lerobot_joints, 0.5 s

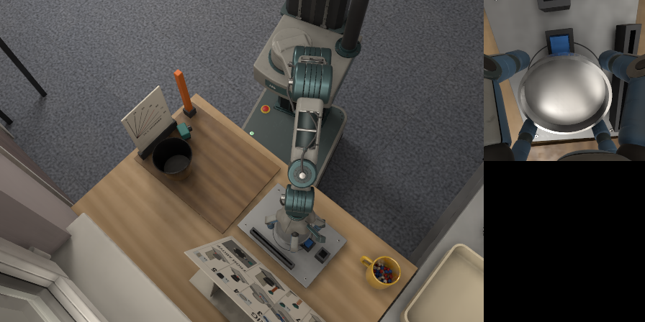R joints -43 23 38 90 0 52 87, 593 257 75, -1 0 -100, 39 -92 0, 118, tips 0 -68 158, 68 0 158, 0 69 158, -68 0 158. Torso joints 587. Base. Camera 967 345 1405, -34 -23 -91, -46 89 -5
{"j1.pos": -42.6, "j2.pos": 23.4, "j3.pos": 37.6, "j4.pos": 90.3, "j5.pos": -0.4, "j6.pos": 52.3, "j7.pos": 86.8, "grip.pos": 74, "thumb_x.pos": 0.0, "thumb_y.pos": -67.8, "thumb_z.pos": 157.5, "index_x.pos": 67.7, "index_y.pos": 0.0, "index_z.pos": 157.7, "middle_x.pos": 0.0, "middle_y.pos": 69.1, "middle_z.pos": 157.9, "ring_x.pos": -68.3, "ring_y.pos": 0.0, "ring_z.pos": 157.8, "t1.pos": 586.9, "forward.pos": 0.0, "left.pos": 0.0, "turn_left.pos": 0.0}

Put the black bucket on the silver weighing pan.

{"j1.pos": -42.5, "j2.pos": 23.3, "j3.pos": 36.5, "j4.pos": 90.1, "j5.pos": -0.4, "j6.pos": 53.6, "j7.pos": 86.8, "grip.pos": 80, "thumb_x.pos": 0.0, "thumb_y.pos": -74.5, "thumb_z.pos": 157.5, "index_x.pos": 73.7, "index_y.pos": 0.0, "index_z.pos": 157.7, "middle_x.pos": 0.0, "middle_y.pos": 74.1, "middle_z.pos": 157.9, "ring_x.pos": -73.3, "ring_y.pos": 0.0, "ring_z.pos": 157.8, "t1.pos": 587.0, "forward.pos": 0.2, "left.pos": 0.0, "turn_left.pos": 0.0}
